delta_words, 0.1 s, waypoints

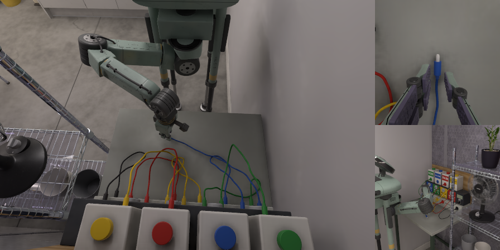R -97 756 343, -7 100 3, 40 0 92, 22. Base. Camera 802, -2 89 45, 100 2 0

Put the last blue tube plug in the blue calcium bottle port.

R right 5 down 20 near 2 ccw 1 B500500500
